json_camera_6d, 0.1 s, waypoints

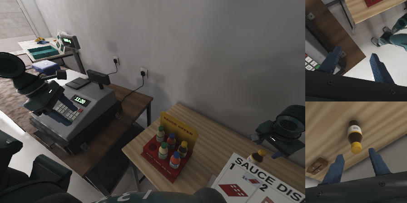R 458 189 485, 27 68 69, -32 -61 73, 52. L -300 50 442, 33 68 66, 17 64 -75, 61. Base. Camera 627, 0 -77 -64
{"right": {"position": [0.458, 0.189, 0.485], "rotation": [-0.907, 0.417, -0.055, -0.323, -0.608, 0.725], "gripper": 0.052}, "left": {"position": [-0.300, 0.050, 0.442], "rotation": [0.926, -0.364, -0.095, 0.175, 0.640, -0.748], "gripper": 0.061}, "base": [0.000, 0.000, 0.000]}

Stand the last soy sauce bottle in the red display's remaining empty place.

{"right": {"position": [0.457, 0.192, 0.486], "rotation": [-0.906, 0.419, -0.054, -0.325, -0.609, 0.724], "gripper": 0.052}, "left": {"position": [-0.300, 0.050, 0.442], "rotation": [0.926, -0.364, -0.096, 0.175, 0.640, -0.748], "gripper": 0.061}, "base": [0.000, 0.000, 0.000]}
